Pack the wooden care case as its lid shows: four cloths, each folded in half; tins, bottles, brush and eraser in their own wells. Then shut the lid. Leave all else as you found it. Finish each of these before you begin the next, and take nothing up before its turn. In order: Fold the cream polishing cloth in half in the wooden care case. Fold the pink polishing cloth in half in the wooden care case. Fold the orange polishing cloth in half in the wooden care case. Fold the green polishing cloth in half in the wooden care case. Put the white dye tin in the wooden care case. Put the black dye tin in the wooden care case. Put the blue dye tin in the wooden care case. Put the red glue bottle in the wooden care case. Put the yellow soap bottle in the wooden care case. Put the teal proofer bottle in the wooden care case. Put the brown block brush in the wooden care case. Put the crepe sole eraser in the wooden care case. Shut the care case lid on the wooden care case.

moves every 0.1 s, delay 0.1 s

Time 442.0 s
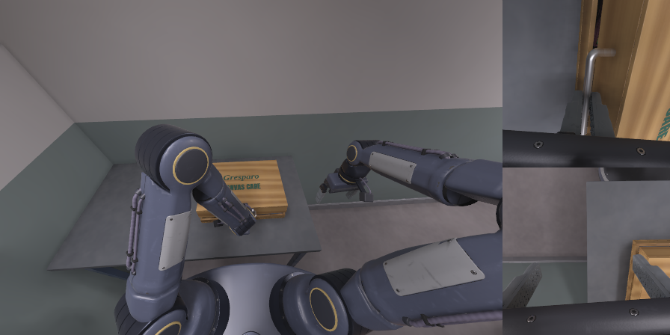C549 R574634329500600501401500486109e576535261 L490675329498589545493455589009e468548296 E497549

L500503499499501501500
L500502499499501501500
L500502499
L500503499
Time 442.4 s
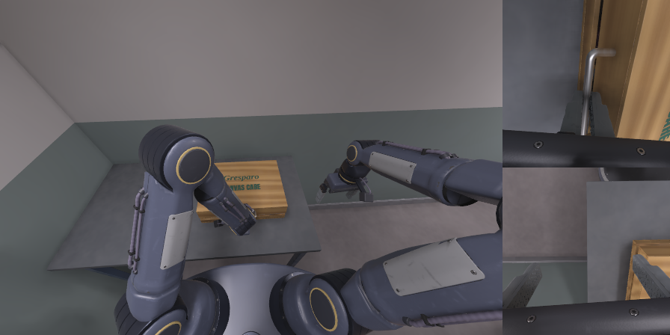C549 R574634329500600501401500486109e575535261 L490676329497590544494456589009e469549297 E497549

L500504499499501500500
L500503499
L500503499
L500503499
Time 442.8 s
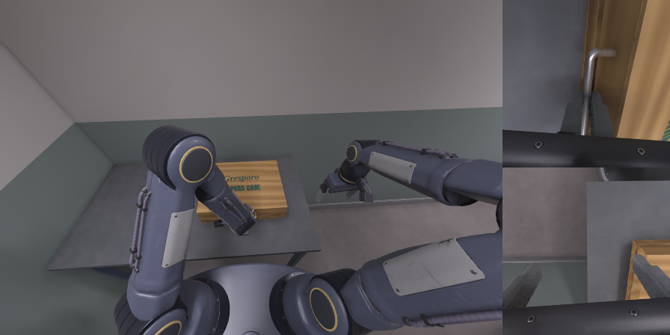C549 R574634329500600501401500486109e576535262 L490678329498590543494457590009e469550299 E497549

L500503499
L500503499499501500500
L500503499
L500504499
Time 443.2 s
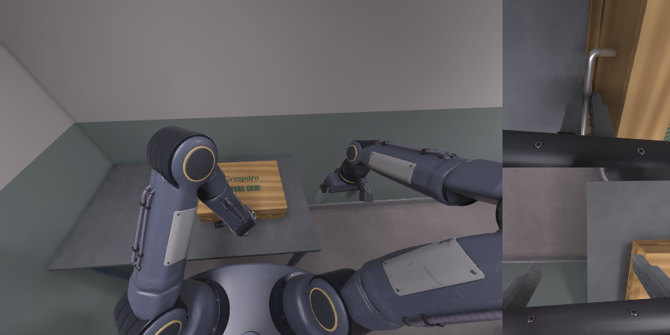C549 R574634329500600501401500486109e575535262 L490679329498590543494457590009e469551300 E497549

L500504499
L500503499499500501500
L500503499
L500505499499501500500
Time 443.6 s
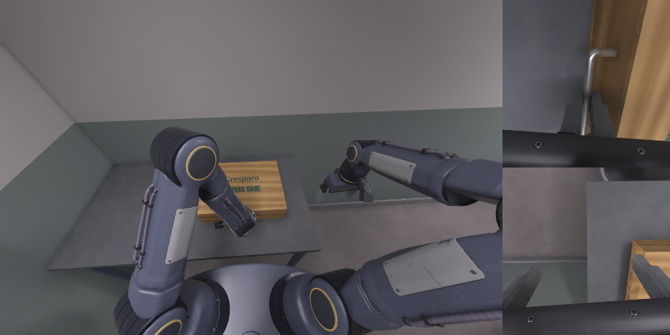C549 R574634329500600501401500486109e576535262 L490681329498591542493458591009e470552302 E497549

L500499499500500499500
L500499499500500500500
hold
hold
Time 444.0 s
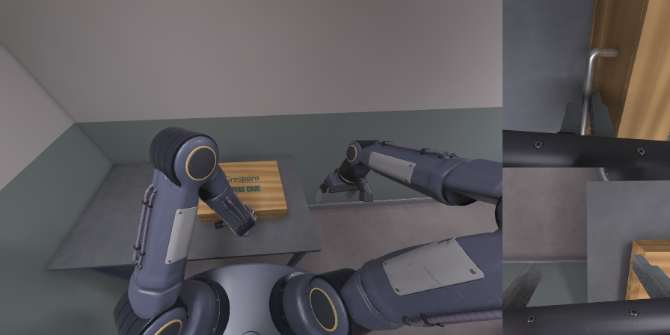C549 R574635329500600501401500486109e575535262 L490681328498591542493458591009e470552301 E497549

hold
hold
L500499499500501500507
hold
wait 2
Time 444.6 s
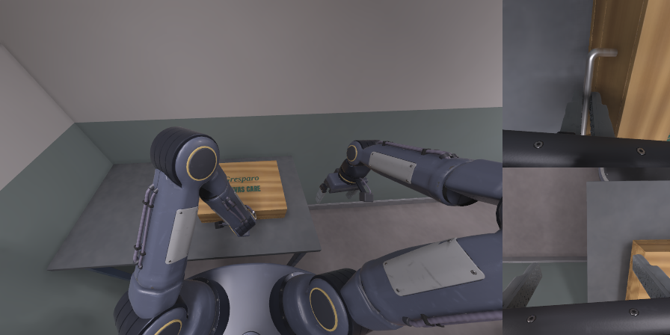C549 R574634329500600501401500486109e576535261 L490681329497591542493458591011e470552301 E497549

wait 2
L499498498
L499496496
L500492493
L500489492
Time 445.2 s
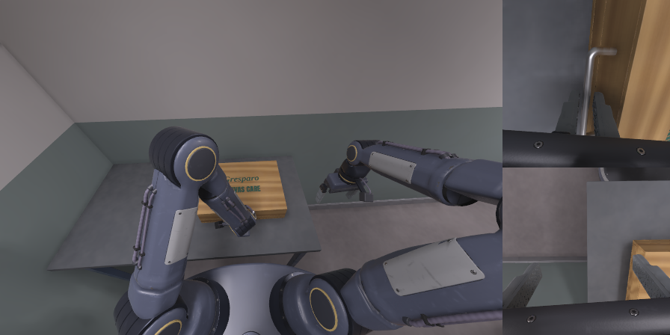C549 R574634329500600501401500486109e575535261 L490680328498591542494458591016e470552301 E497549

L499485492
L499482492500500500503
L498479492
L497478493499499500517
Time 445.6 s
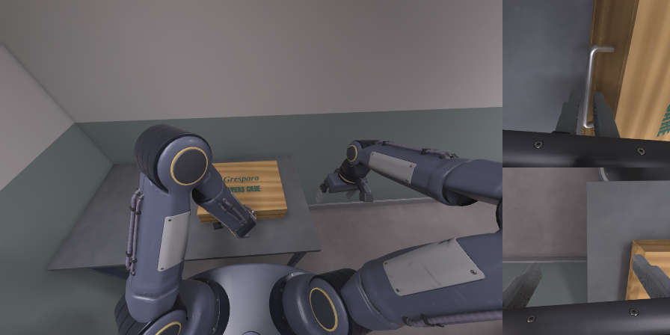C549 R574634329500600501401500486109e575535261 L490674325498591542494458591016e467547295 E497549

L494473494495497499500
L490469495492495498531
L485466496490493497500
L482467495489493497516
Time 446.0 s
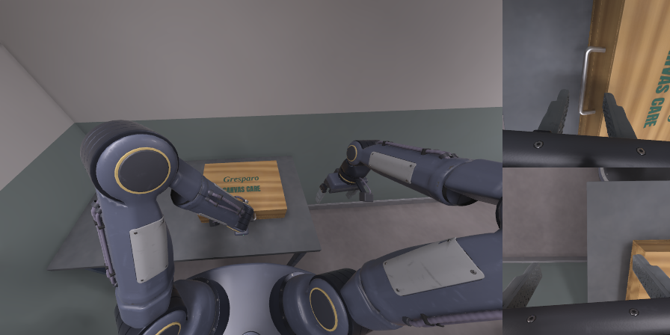C549 R574635329500600501401500486109e575535262 L488663323497593536490464593047e456540287 E497549

L481471495489492497500
L480476495491492497511
L478478497492491498500
L474479497493489498510
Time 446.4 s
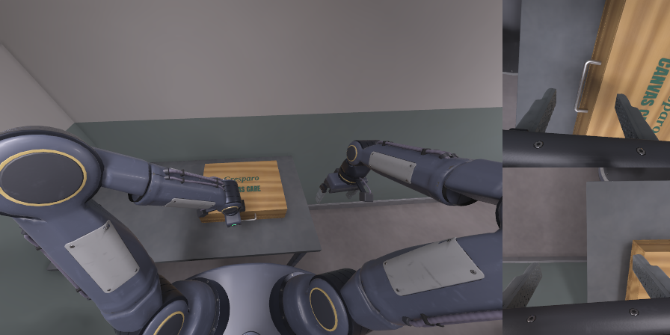C549 R574634329500600501401500486109e576535262 L481651321499597522478478595074e436537280 E497549

L471480498493487498500
L468481498494487498510
L466482499494486498500
L463484500494484499508
